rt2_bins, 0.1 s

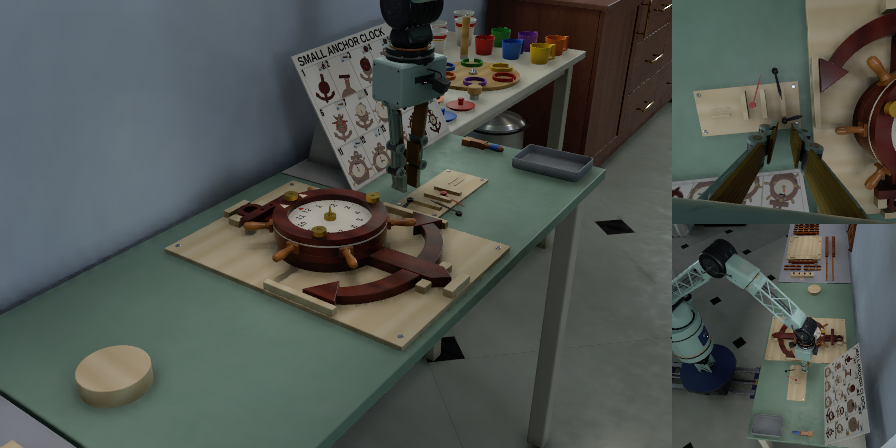R 888 -278 46, 0 0 -100, 23 97 0, 24. Base. Camera 175 898 657, 53 -71 -46, -80 -60 -1

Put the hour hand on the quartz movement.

0 128 128 124 128 128 128 220 128 128 128
